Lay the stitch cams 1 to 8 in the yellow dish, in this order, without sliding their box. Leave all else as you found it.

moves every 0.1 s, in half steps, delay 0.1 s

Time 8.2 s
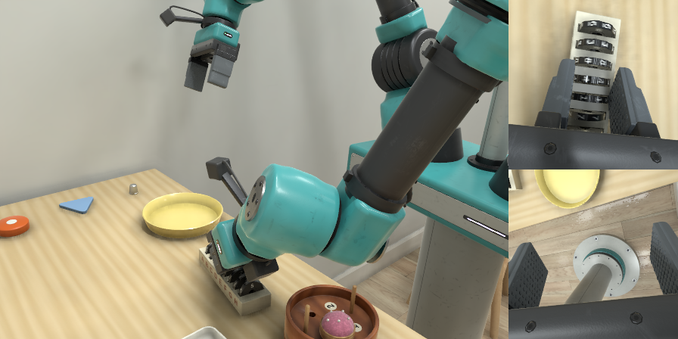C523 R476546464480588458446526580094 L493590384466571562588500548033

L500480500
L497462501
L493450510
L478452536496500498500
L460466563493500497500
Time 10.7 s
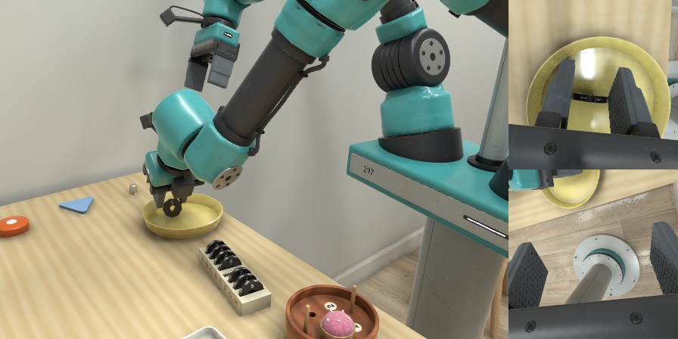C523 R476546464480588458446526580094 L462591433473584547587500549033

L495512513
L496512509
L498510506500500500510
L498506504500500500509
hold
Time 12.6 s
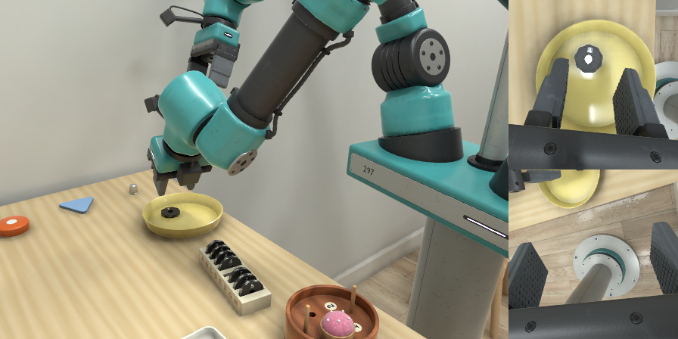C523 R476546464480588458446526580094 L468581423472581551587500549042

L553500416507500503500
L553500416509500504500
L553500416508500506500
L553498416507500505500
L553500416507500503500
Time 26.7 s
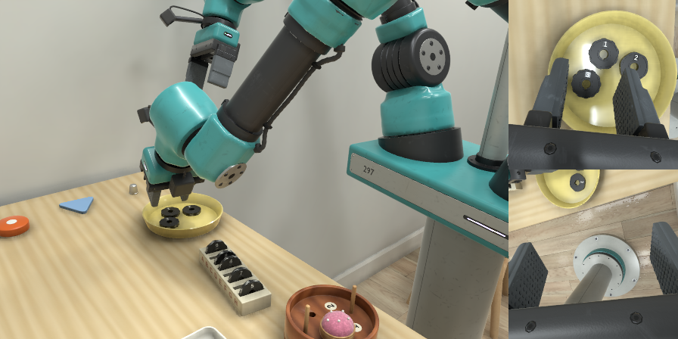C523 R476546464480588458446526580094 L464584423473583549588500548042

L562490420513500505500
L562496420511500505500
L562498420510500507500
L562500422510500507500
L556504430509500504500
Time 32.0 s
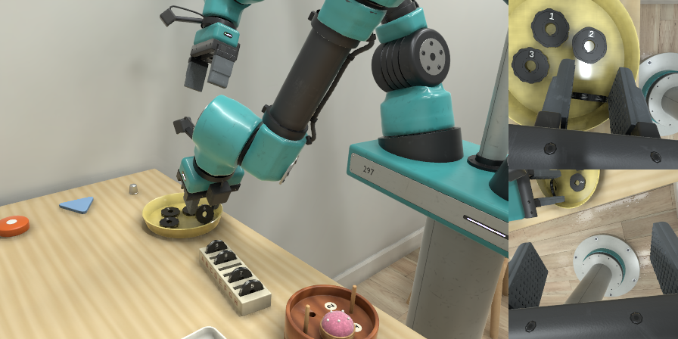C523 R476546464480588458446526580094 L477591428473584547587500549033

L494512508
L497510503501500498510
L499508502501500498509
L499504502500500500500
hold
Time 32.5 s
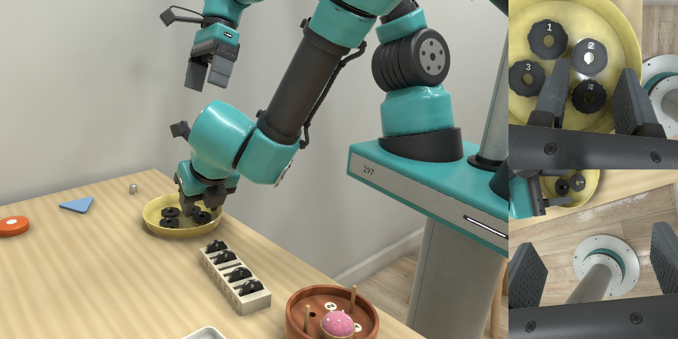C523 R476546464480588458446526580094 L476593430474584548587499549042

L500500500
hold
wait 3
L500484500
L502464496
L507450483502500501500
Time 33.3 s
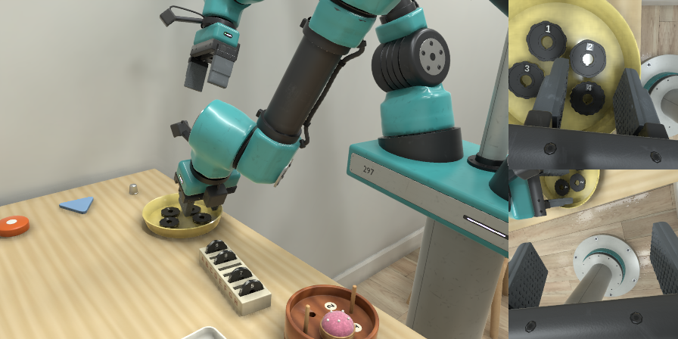C523 R476546464480588458446526580094 L476592431474584548587500549042

L512444466504500502500
L524458439506500502500
L535478417507500503500
L541490404508500506500
L541496404510500507500
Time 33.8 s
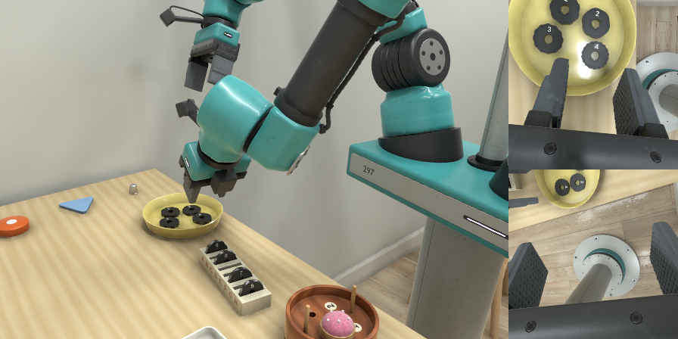C523 R476546464480588458446526580094 L482580415471581551587500549042

L540500402511500505500
L541500404509500504500
L539498404509500504500
L538500405509500504500
L534504415507500503500
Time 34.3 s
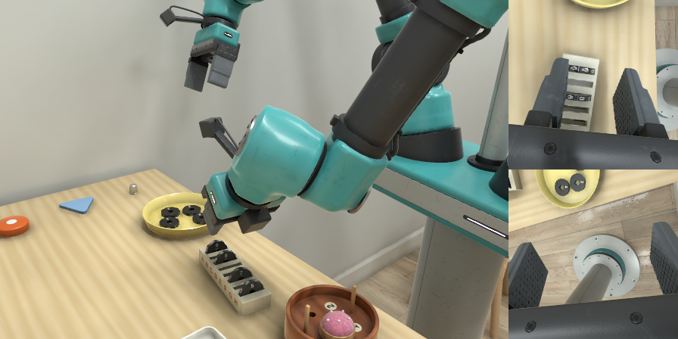C523 R476546464480588458446526580094 L493580388467574559587500549042

L529506432506500502500
L520512452
L513516471502500501500
L506512485
hold
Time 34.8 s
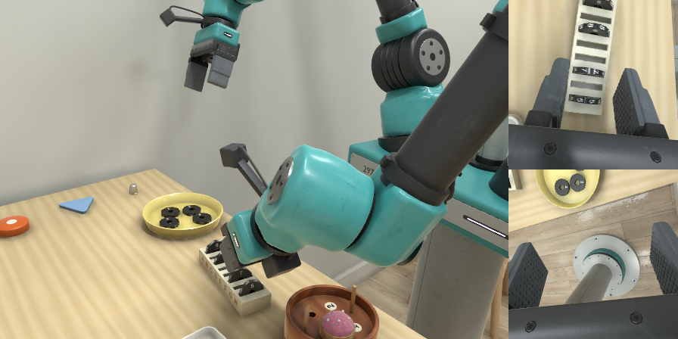C523 R476546464480588458446526580094 L499582374466571561587500549042

hold
L500514500
L500528500
L500530500
L500524500
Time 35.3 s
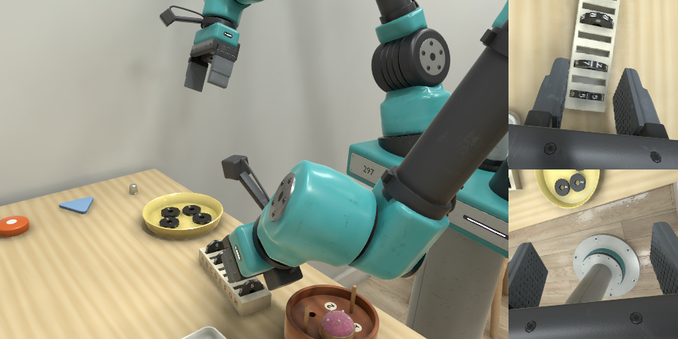C523 R476546464480588458446526580094 L499587373466571561587500549042

L500516500
L500508500
hold
hold
L500500500500502500488
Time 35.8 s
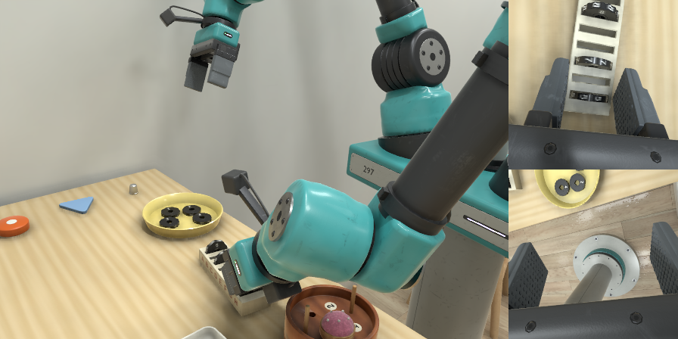C523 R476546464480588458446526580094 L499590373466571561587500549042

hold
L500502500
hold
hold
hold
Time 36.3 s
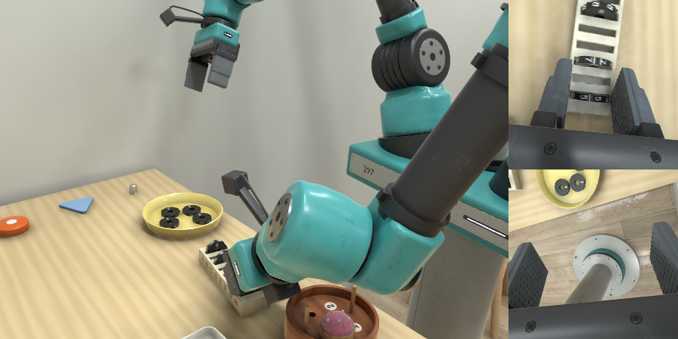C523 R476546464480588458446526580094 L499590373466571562588500548033

hold
hold
L500490500
L500480500
L499464502
L494452508
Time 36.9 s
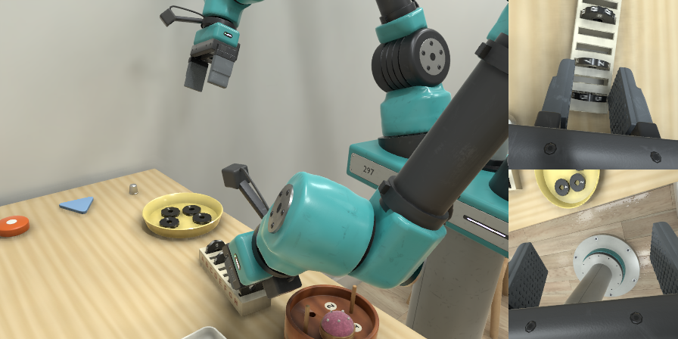C523 R476546464480588458446526580094 L499586373466571562588500548033

L480454533496500498500
L465464557493500497500
L455480574491500496500
L453494580491500496500
L451500585490500493500
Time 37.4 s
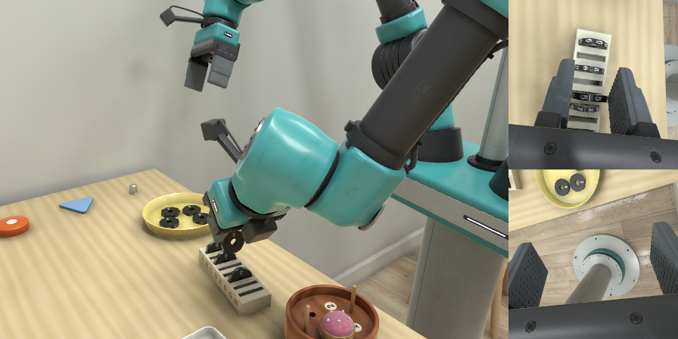C523 R476546464480588458446526580094 L490578389469576557588500548033

L451502584490500493500
L449504583489500495500
L452506582491500496500
L457510575493500497500
L464516559493500497500
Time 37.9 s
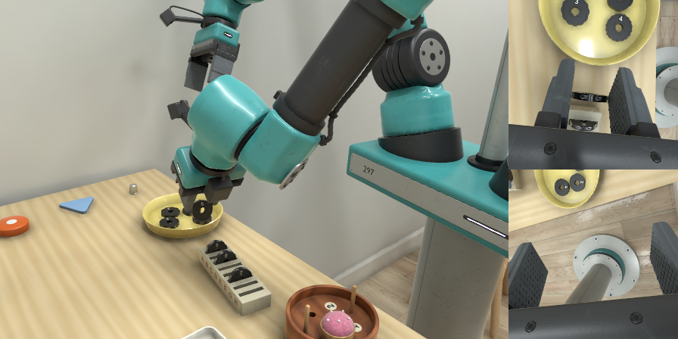C523 R476546464480588458446526580094 L478579410472582550588500548033

L475524539
L486526522498500499500
L495516511
hold
hold
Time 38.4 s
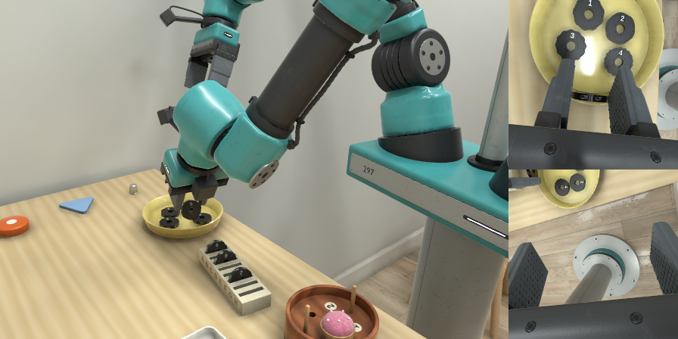C523 R476546464480588458446526580094 L473584418474584547588500548033

hold
L499514497
L498526499
L498530504
L498526506
L496520509
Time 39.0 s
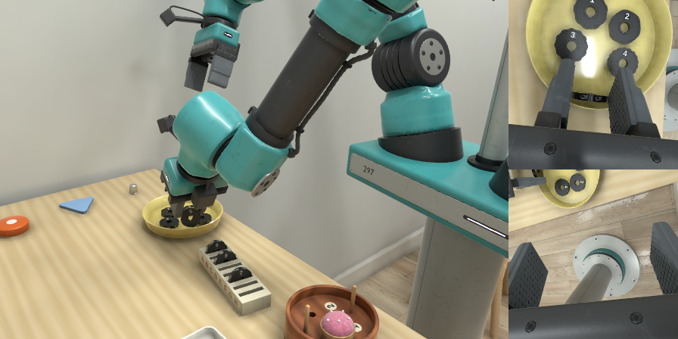C523 R476546464480588458446526580094 L473588418474584547588500548033

L492512514
L492510514
L493512512
L494512508
L498510506499500497510
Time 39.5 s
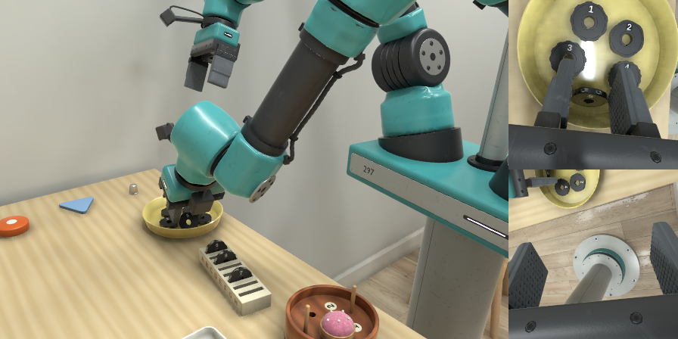C523 R476546464480588458446526580094 L471592422474584548588500548033

L499506502500500500508
L499504502500500500500
hold
hold
hold
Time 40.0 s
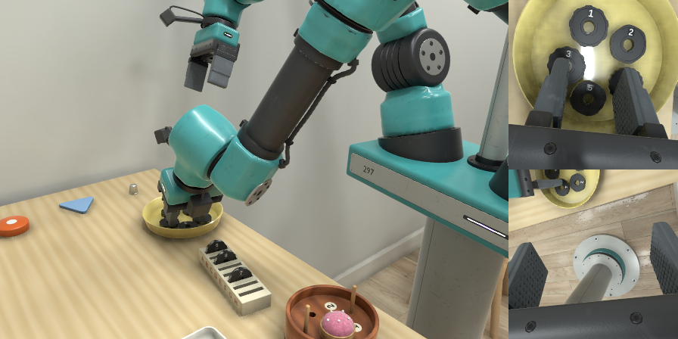C523 R476546464480588458446526580094 L470594422474584547588500548041

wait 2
L500486500
L501470498
L504456491504498502500
L510450481507498503500
L523456462510500507500
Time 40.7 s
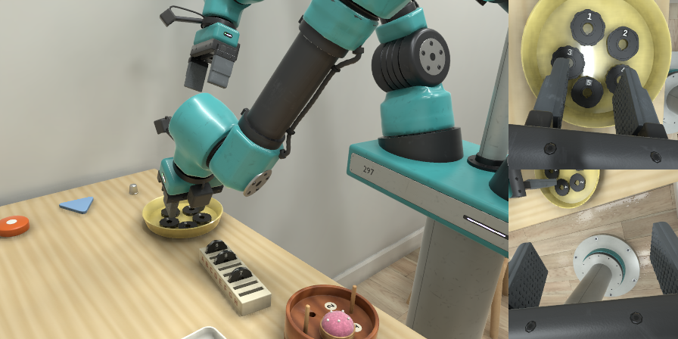C523 R476546464480588458446526580094 L471586421473583549587500549041

L535468443512502507500
L542482431514500508500
L542494431516500509500
L539502438512500507500
L532508451509500504500
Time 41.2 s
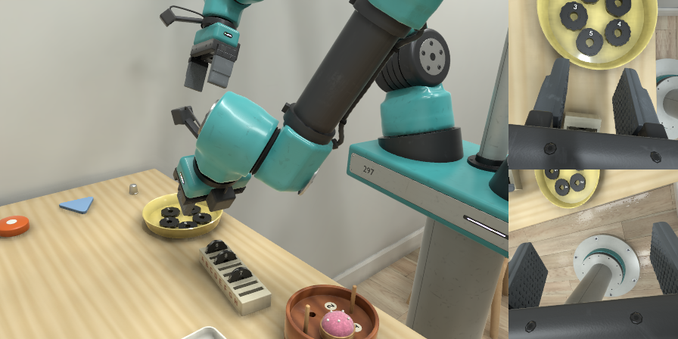C523 R476546464480588458446526580094 L481580405467574559587500549041

L521512466507500503500
L514514478
L507510490502500501500
hold
hold
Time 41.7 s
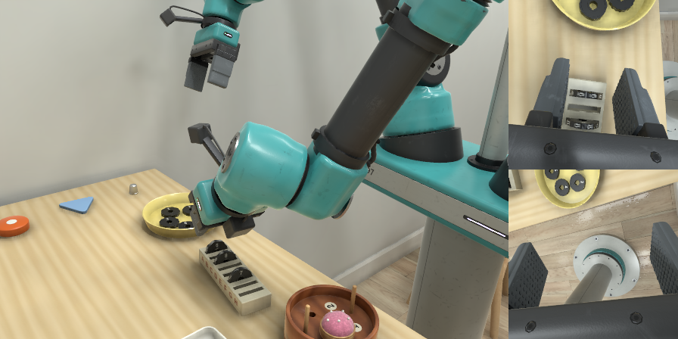C523 R476546464480588458446526580094 L486583397465571562587500549041

hold
L499514502
L499528502
L500530500
L500524500
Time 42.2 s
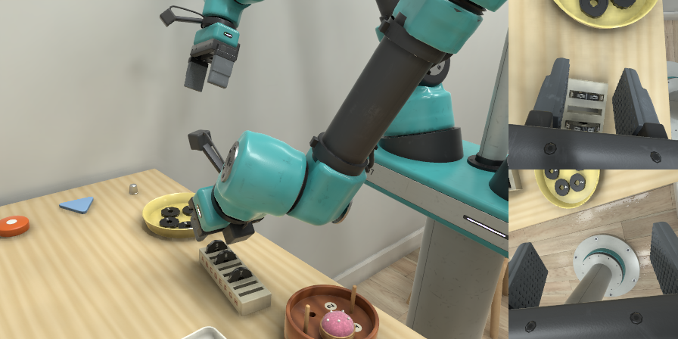C523 R476546464480588458446526580094 L485586398466570562587500549041

L500516500
L500508500
L500504500
hold
hold
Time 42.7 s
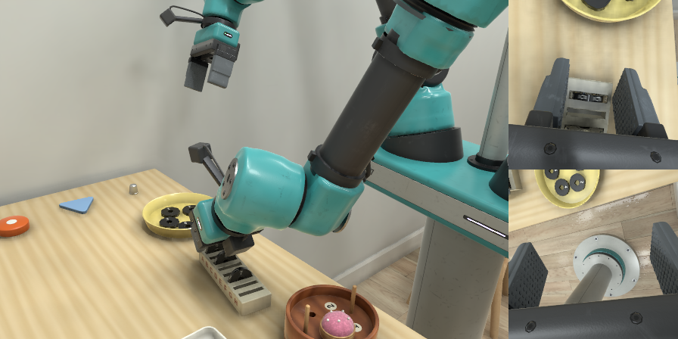C523 R476546464480588458446526580094 L485590398465570562587500549041

L500500500500500500489
hold
hold
hold
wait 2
L500492500
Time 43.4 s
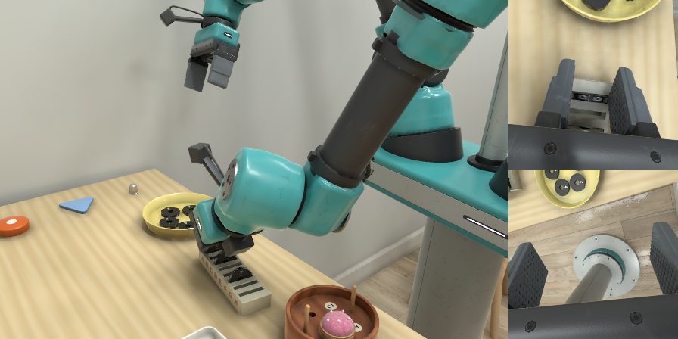C523 R476546464480588458446526580094 L485590398465570562587500549033

L500480500
L497462501
L491450507498500499500
L472454529493500497500
L453466554490500493500
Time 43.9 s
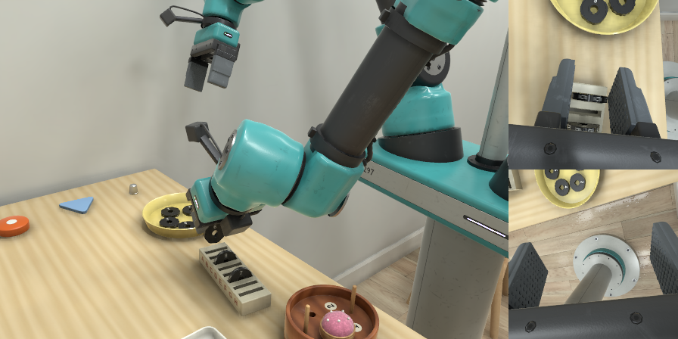C523 R476546464480588458446526580094 L484581399466572561587500549033

L441484568486500492500
L435498570484500491500
L439506565484500491500
L449512554488500493500
L464518539493500497500
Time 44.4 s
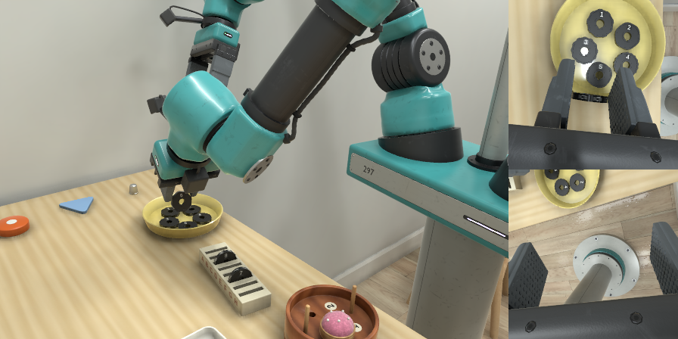C523 R476546464480588458446526580094 L467579418473582550587500549033

L478522526496500498500
L491514511498500499500
hold
hold
hold
L498514499
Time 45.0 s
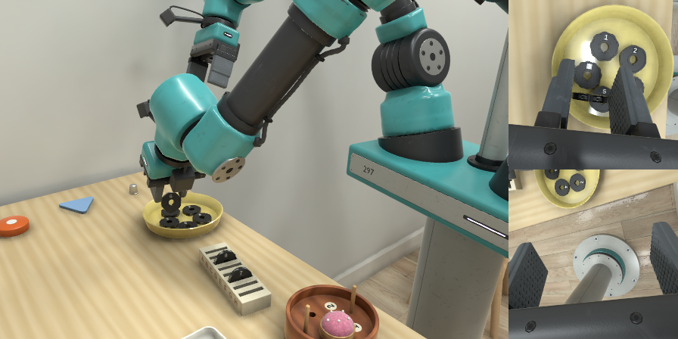C523 R476546464480588458446526580094 L464582422473584548587500549033

L497526501
L498530504
L498526506
L495520511
L492514514
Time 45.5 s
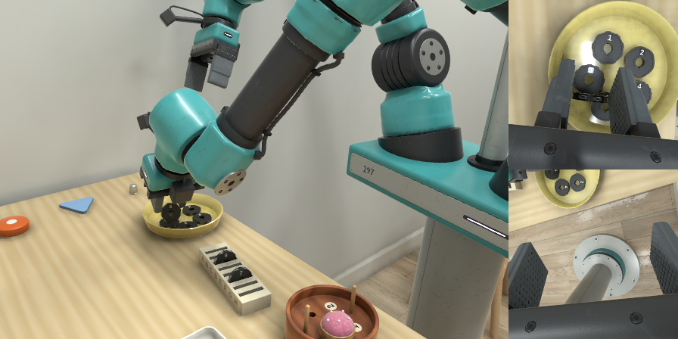C523 R476546464480588458446526580094 L463589423473584548587500549033

L492510514
L493512512
L496510509
L498508506500500500509
L498504504
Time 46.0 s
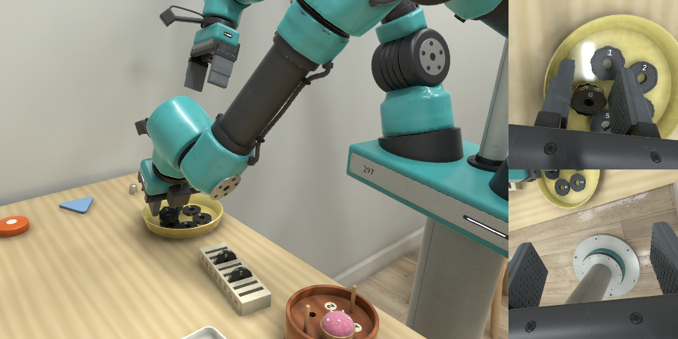C523 R476546464480588458446526580094 L462591426473584548587500549033

L499504502
hold
L498500499
hold
hold
